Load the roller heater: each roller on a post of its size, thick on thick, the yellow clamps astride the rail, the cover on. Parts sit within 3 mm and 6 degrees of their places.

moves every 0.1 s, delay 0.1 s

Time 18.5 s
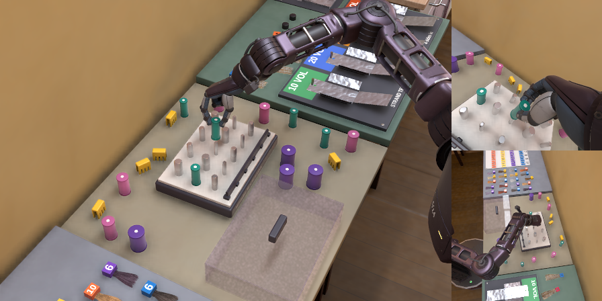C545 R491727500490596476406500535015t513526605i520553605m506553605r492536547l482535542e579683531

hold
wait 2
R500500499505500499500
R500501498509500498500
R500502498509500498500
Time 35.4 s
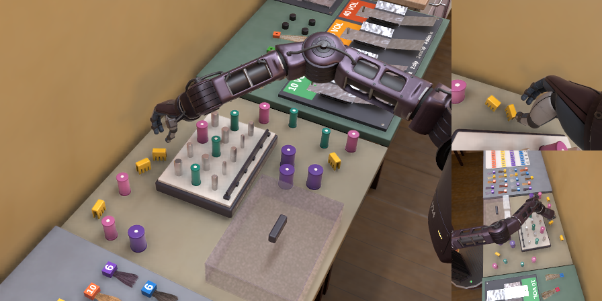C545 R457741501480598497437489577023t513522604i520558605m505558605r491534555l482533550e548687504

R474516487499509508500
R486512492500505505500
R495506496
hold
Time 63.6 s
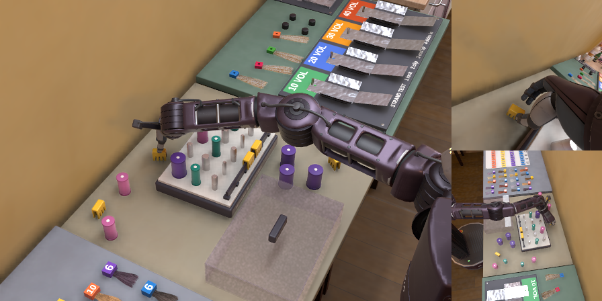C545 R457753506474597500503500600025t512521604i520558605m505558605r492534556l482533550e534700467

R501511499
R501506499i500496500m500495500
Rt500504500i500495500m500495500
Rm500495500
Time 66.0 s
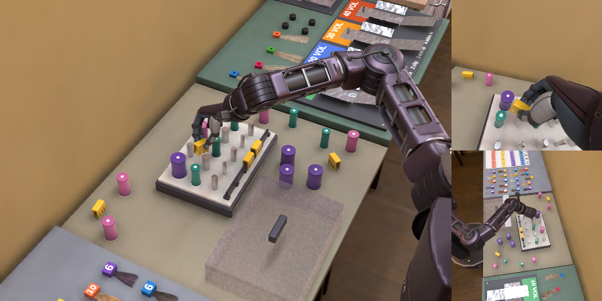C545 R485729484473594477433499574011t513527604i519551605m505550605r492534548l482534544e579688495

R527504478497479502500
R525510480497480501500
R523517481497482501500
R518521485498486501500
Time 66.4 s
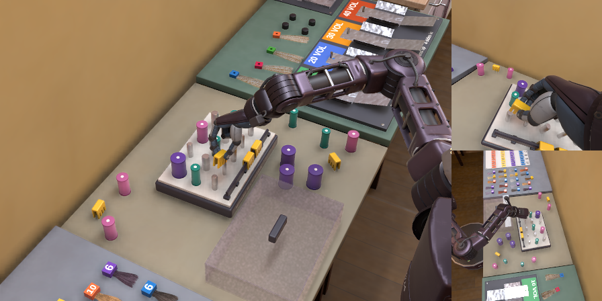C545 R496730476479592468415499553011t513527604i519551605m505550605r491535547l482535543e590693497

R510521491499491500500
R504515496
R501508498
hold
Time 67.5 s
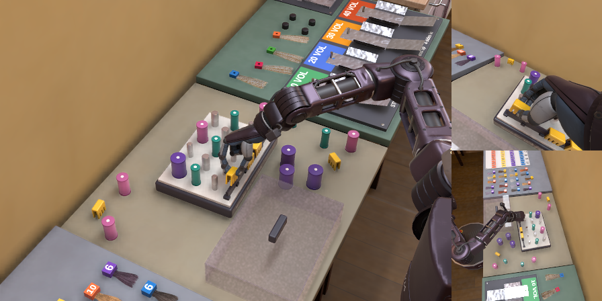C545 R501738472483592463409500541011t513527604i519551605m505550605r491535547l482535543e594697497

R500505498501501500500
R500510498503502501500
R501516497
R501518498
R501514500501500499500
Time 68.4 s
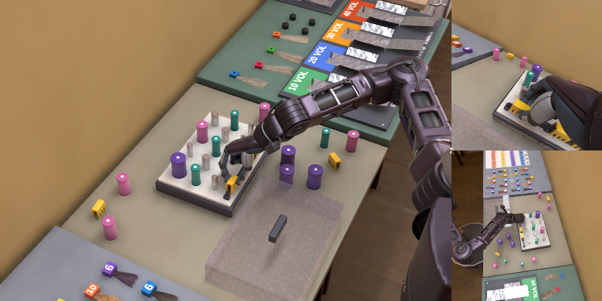C545 R501746472483593467410498543011t512527604i519551605m505551605r491535547l482535543e593698497

R498501495509500495500
R499500497506500497500
R500500498503500499500t500512496i500495499r500501500
hold
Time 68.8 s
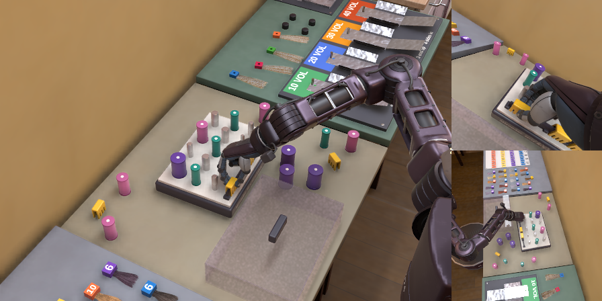C545 R500747471488597478409499542011t512527604i519551605m505551605r491535547l482535543e589696497

hold
hold
Rt500506498i499497499m500496498
R500500498501500500500t500501500i499500500m500499500
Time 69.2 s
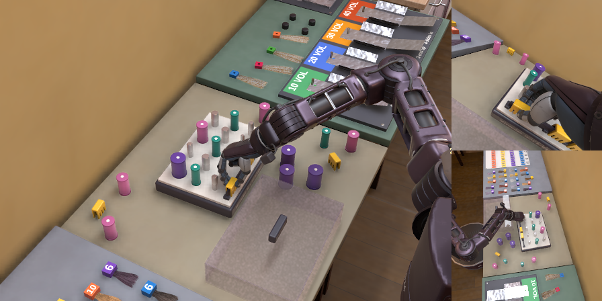C545 R500747471488597479409498542011t512527604i520551605m505551605r491536547l482535543e589696497

Rt500498500i500502500m500502500
R500497498t500497500i500504500m500504500
R500490499e501493499
R499481499t500499500i500503500m500503500e502492500
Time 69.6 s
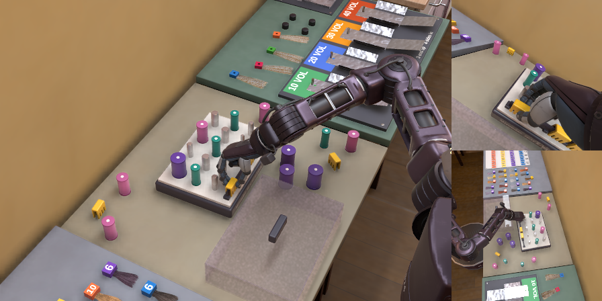C545 R500746470488597480409498542017t512524604i520554605m505554605r491536547l482535543e588696497

R496475498r500500503l500499501
R490476495500501500500t500494500i500506500m500506500l500498504
R475482490500502500500t501492500i500508500m500508500r500497504l500499503
R459491484500503499500r500498504
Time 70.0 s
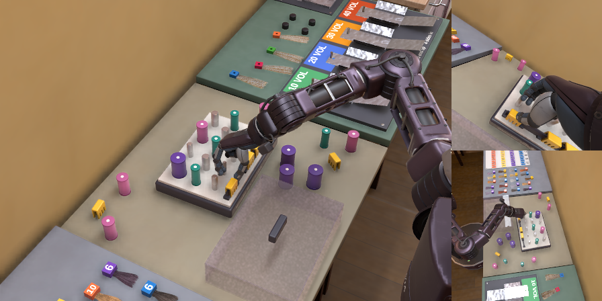C545 R498738470488597480410498543025t512521604i520559605m505558605r491536550l482533545e587693497

R447498480499504500500i500503500r500500503l501499503
R441503478499505500500r500501503
R441505478499505500500r500500502e440490474
R440506477500505500500l500500502e441493469
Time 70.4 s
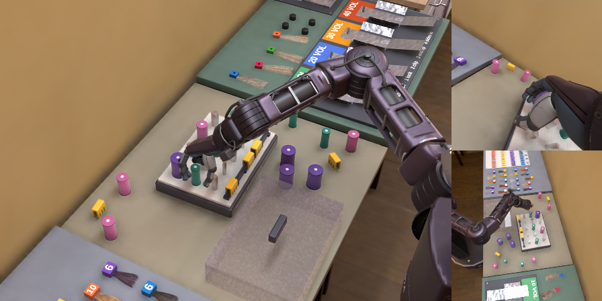C545 R478737463488597479412499548035t513516604i520563605m505563605r491534554l482532548e568687492

R441507478500505501500e444497465
R441508478500505501500r500500501
R441510478499505501500
R442510478499505501500
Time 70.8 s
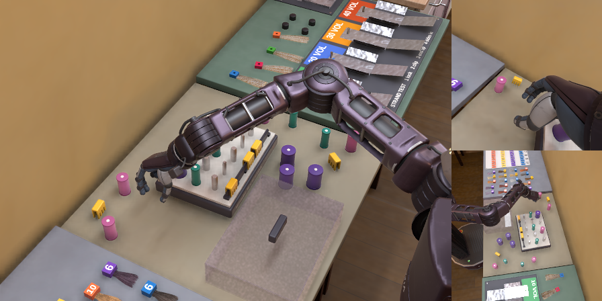C545 R455740454487597479415500553035t513516604i520563605m505563605r491534555l482533550e546686478

R448511481500505501500
R456510484500504501500
R470510489
R483508493
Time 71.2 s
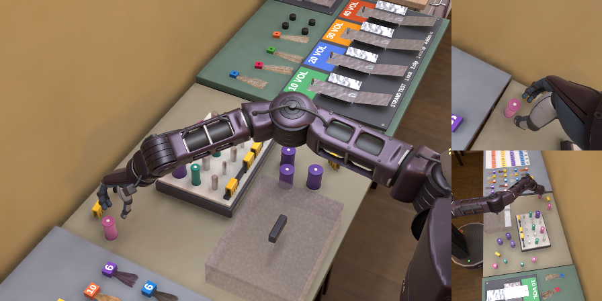C545 R436744447486597479418501557035t513516604i520563605m505563605r492534556l482533550e529692461

R493505497501501501500
hold
hold
hold
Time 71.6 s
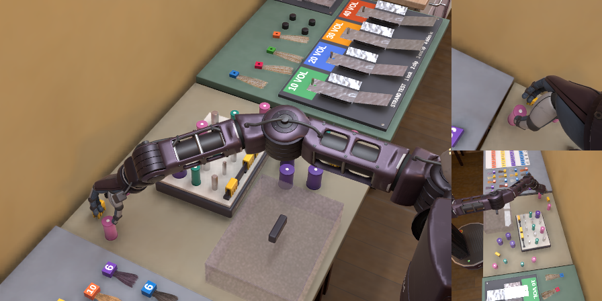C545 R433746446485597479419500558035t513516604i520563605m505563605r492534556l482533550e526695455

hold
hold
hold
R501498500
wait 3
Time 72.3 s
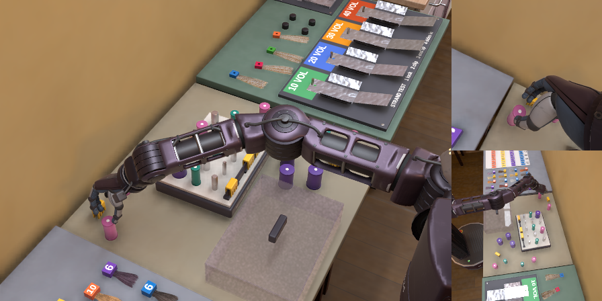C545 R433746447485597479419500558035t513516604i520563605m505563605r492534556l482533550e526695455

R501505499
R502511499
R501516499
R501515499t500504500i500495500m500495500
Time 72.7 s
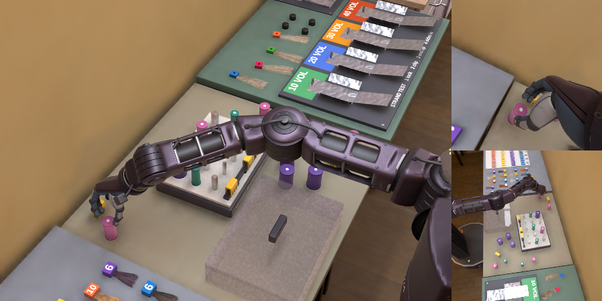C545 R434749447485597479419500558035t513516604i520563605m505563605r492534556l482533550e526696455

R501511498
R501506498t500504500i500494500m500495500
Rt500504500i500494500m500495500
Ri500494500m500495500
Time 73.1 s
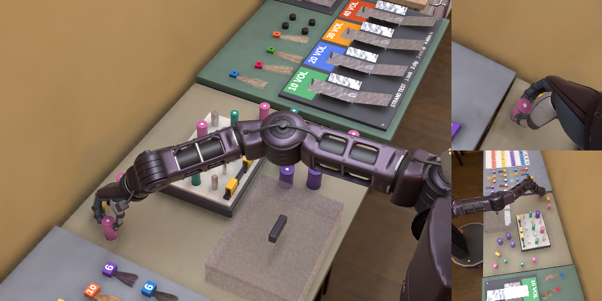C545 R434753446485597479419500558025t513520604i520557606m505558605r492534556l482533550e525699454

Rt500499500i500499500m500495500
Rt500504499i499498499m500499499
Rt501511497i499496498m500498498r500500498l500501498
Rt501516496i499494498m500496498l501500498
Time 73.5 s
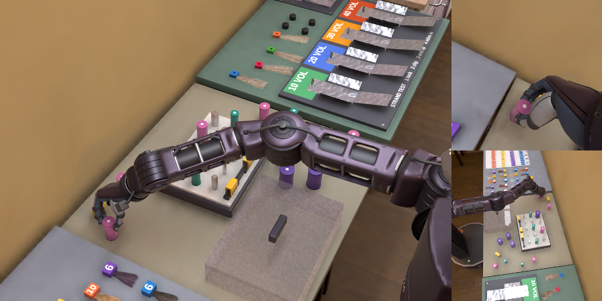C545 R434753446485597479419500558024t513519604i520555605m505556605r492534556l482533550e525699454

Rt501514497m500495498r500500497l501500498
R501500499i499493498m500494498l501500498
Rt501512497r500500498
Rr500500498l500500498
hold
Rr500500498l500500498
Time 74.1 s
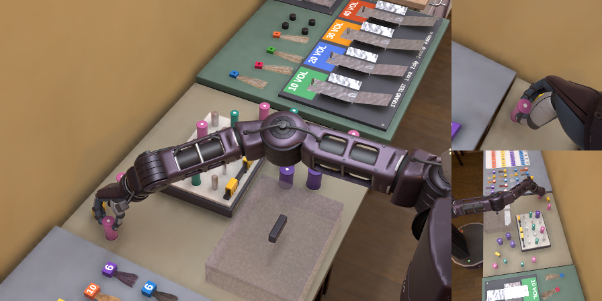C545 R434753446485597479419500558022t513521604i520555605m506556605r492534551l482533546e525699454

hold
R501496499r500500498l500501498
R502489499e501489501
R509480502500501500500e507482511
R521474507500503501500r500501499l500501499
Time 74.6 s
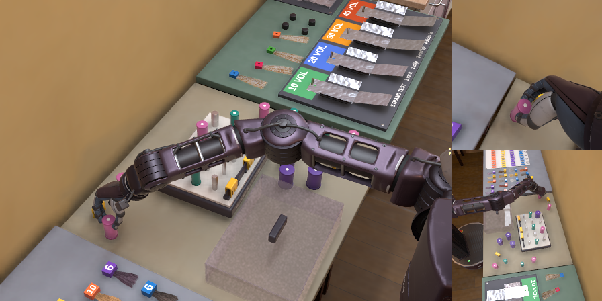C545 R434751447485597479419500558022t513521604i520555605m506556605r492534549l482534544e526698455

R534474514500504500500
R545474519500506500500
R551475522500507500500
R554477522500507500500r500501499e543478540
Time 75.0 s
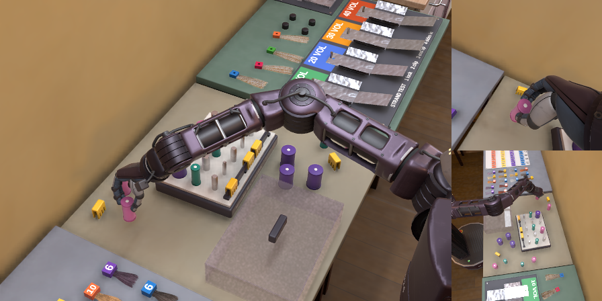C545 R447741452483597481423499563022t513521604i520555605m506556605r492535548l482535543e534689467

R555479523500507499500
R556479523500507499500
R556481523500507499500
R555481523500507499500
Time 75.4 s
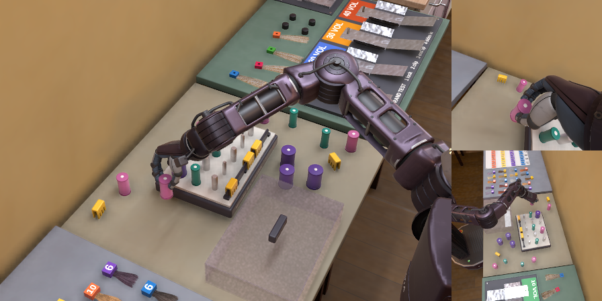C545 R467734462481597482429499570022t513521604i520555605m506556605r492535547l482535543e551682481

R552483522500507499500
R547486520500506499500
R537492515500505499500e535504514
R525498510e523503508
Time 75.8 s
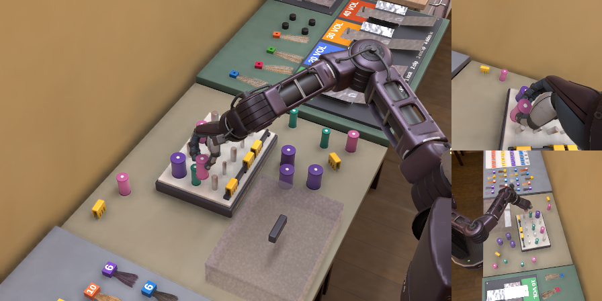C545 R486728470480597484435499576022t513521604i520555605m506556605r492535547l482535543e569682491

R513501505
R505501501
hold
hold
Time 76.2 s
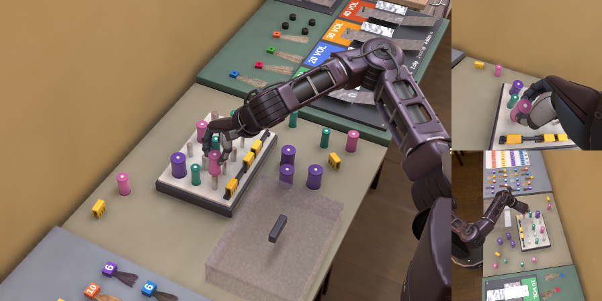C545 R491728472480597484436500577022t513521604i520555605m506556605r492535547l482535543e575683493

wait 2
R500505499
R500511499501501499500
R500514499
R500514499
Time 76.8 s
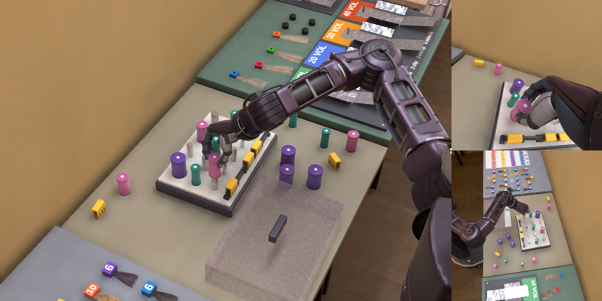C545 R491731472481597485437500577022t513521604i520555605m506556605r492535547l482535543e574684493

R500517499
R500522499
R500523499
R500520499
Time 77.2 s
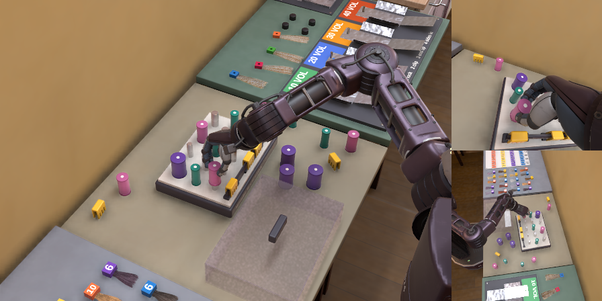C545 R491738472481597485437500578022t513521604i520555605m506556605r492535547l482535543e573686493

R501512499
R501505499
hold
hold
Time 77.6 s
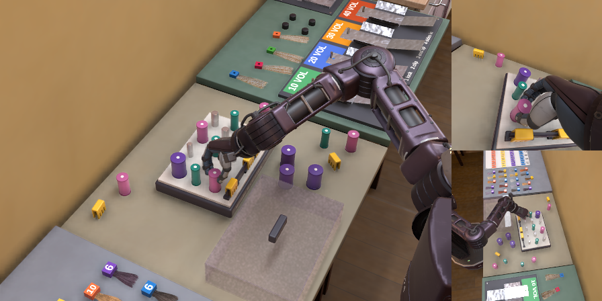C545 R491743472481597485437500578022t513521604i520555605m506556605r492535547l482535543e573688493

hold
R500500499t500506499i500497500m500497499
Rt500501500i500499500m500499500
Rt500498500i500502500m500502500
R501498499t500496500i500504500m500504500
R501491499t500497500
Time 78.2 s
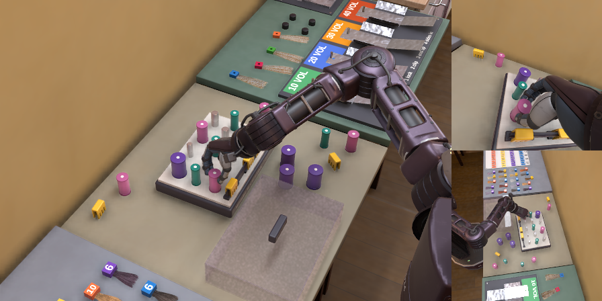C545 R491743472481597485437500578025t513519604i520556605m506557605r492535547l482535543e573688493

R500484499t500499500i500503500m500503500r500500501l500500501
R494478499500499501500i500502500m500502500l500500502e498488497
R485478500501498501500t500498500i500503500m500503500r500499505l500499502e492487495
R469484503502496502500i500503500r500499504l501498505
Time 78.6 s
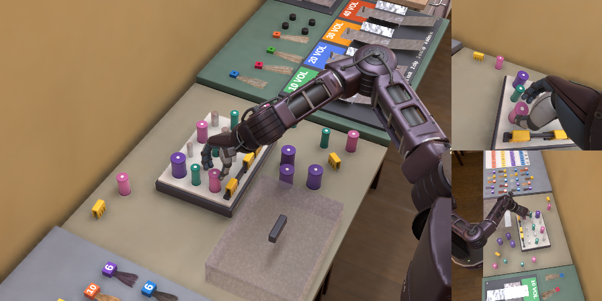C545 R490738472481597485437500577031t513517604i520560605m506561605r492535548l482535544e573687493

R456494504503495503500l500499503
R448502506504494504500r500500502l500500503
R445508506504494504500l500500501
R444511506504493505500r500500502l500500501e461505480
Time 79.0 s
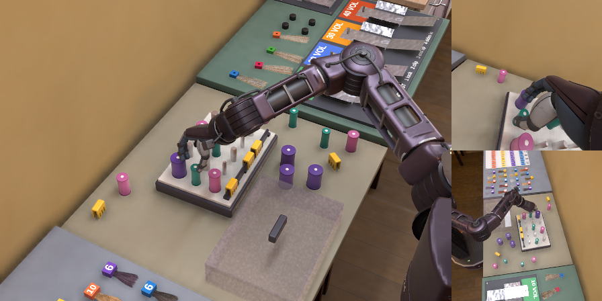C545 R473735474478597487432495573035t513515604i520563605m506563605r492534553l482533548e560684487

R444514506503493505500l500500501e460508477
R445515506503493505500r500500502
R446516506503494505500r500499502l501500501
R453515505503495505500
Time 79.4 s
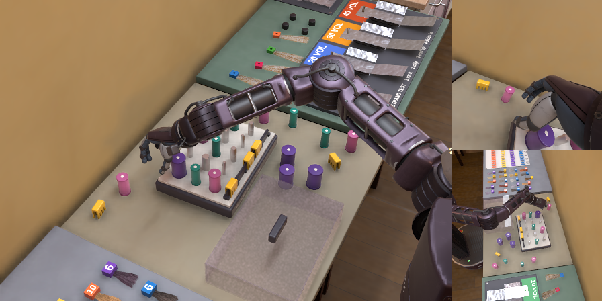C545 R452740477475596488426489566035t513515604i520563605m506563605r492534555l482533549e544689478

R461515504503496504500
R474512503502497503500
R486510501501498502500
hold
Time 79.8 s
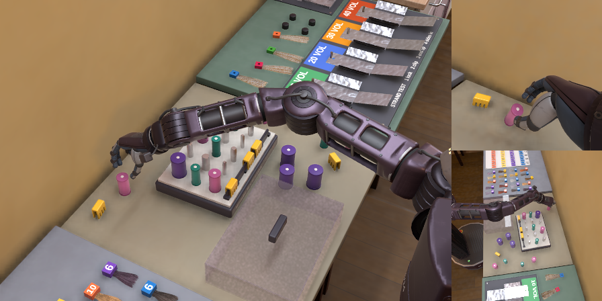C545 R439745478472595489423484562035t513515604i520563605m506563605r492533556l482533550e536695470

R499502499
hold
hold
hold
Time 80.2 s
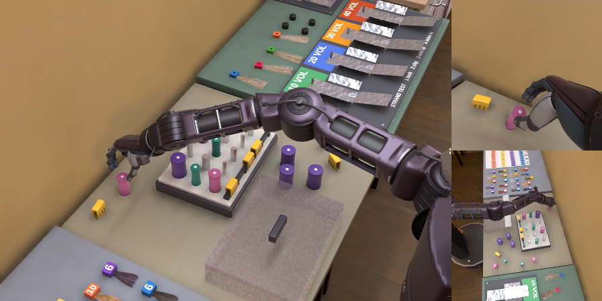C545 R437746479471595489423483561035t513515604i520563605m506563605r492533556l482533550e535696469

R501505499
R501510499
R501515499
R501515499t500505500i500495500m500495500
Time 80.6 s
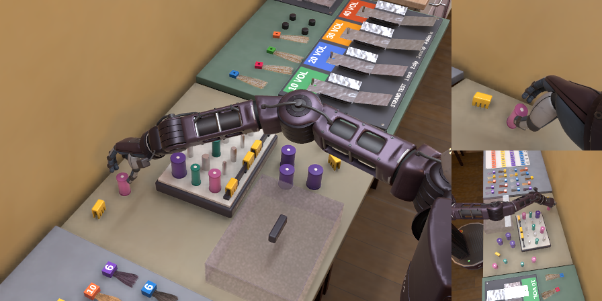C545 R437749479471595489423483561035t513515604i520563605m506563605r492533556l482533550e535697469

R501512499
R500506499i500494500m500495500
Rt500504500i500494500m500495500
Ri500494500m500495500
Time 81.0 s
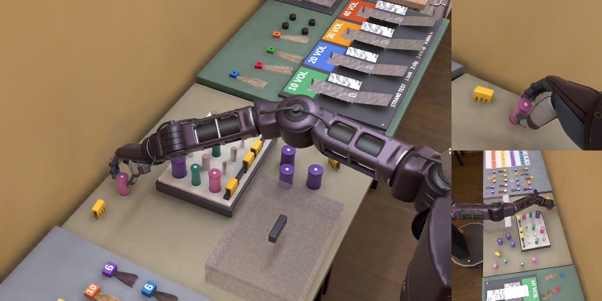C545 R437753479471595489423483561026t513519604i520558606m506558605r492533556l482533550e534700468

Rt500498500i500499500m500495500
Rt500504499i499497499m500499499r500500499
Rt501511497i499495498m499498498r500500498l500500498
R501496499t501514497m499497498r500500497
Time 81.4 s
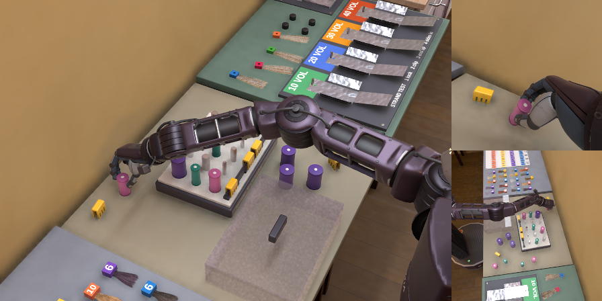C545 R437753479471595489423483561024t513519604i520556606m506556605r492533555l482533550e534700468

R501489499i499495499l500500498
R507479502i499494499m500495499r500500497l500500498e506484508
R517472507
R529468514i499492498r500500498l500500498
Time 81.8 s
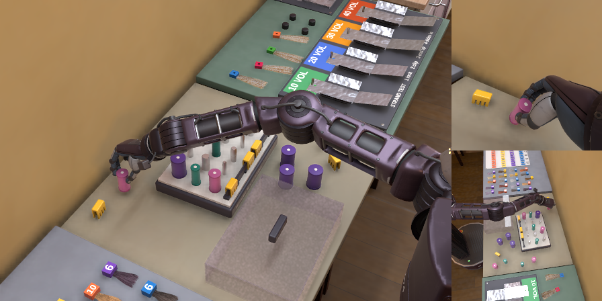C545 R438749479471595489423483561022t513521604i520556606m505556605r492533552l482533547e535698469

R538468518r500500498
R543468521t500512497m500494498r500500498l500501498
R545470522r500500498
R547471522r500501498l500501498
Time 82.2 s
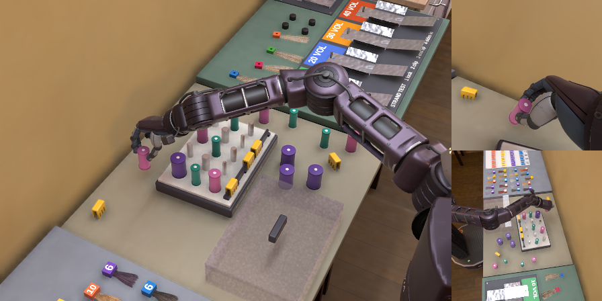C545 R452737487471595489423483561022t513521604i520556606m505556605r492533550l482534545e548689481

R547474522e548490524
R545478521
R540485519
R530494514r499501499
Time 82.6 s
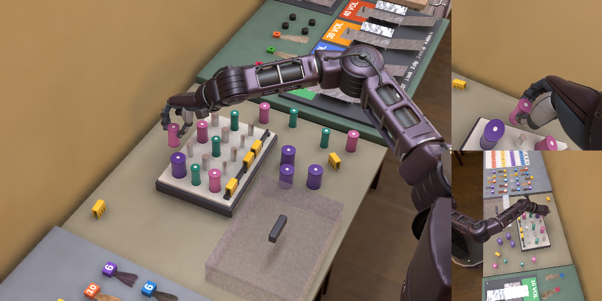C545 R471727496470595489423483561022t512521604i520556606m505556605r492534548l482535543e570686492

R518501508
R508504503
hold
hold
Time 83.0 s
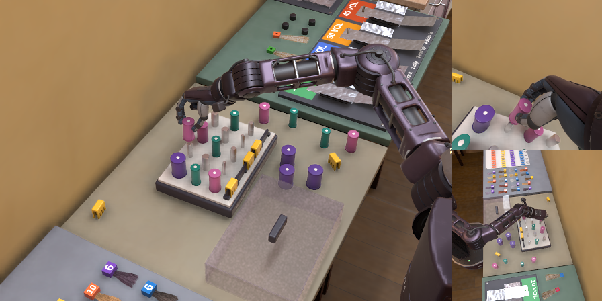C545 R475728498471595489423483561022t512521604i520556606m505556605r491535547l482535543e574687494

hold
R500505499501500498500
R500511498501500496500
R500514498
R500514498
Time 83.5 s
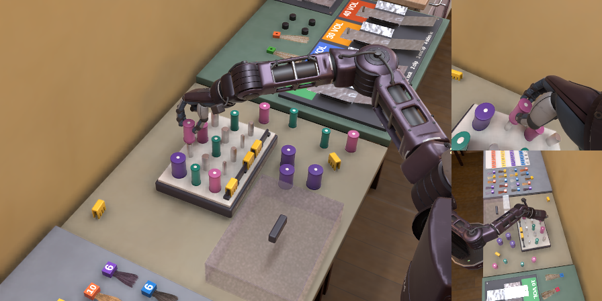C545 R476730499473596490422485561022t512521604i520556606m505556605r491535547l482535543e573688493

R501518499
R501521499
R501523499
R500520499
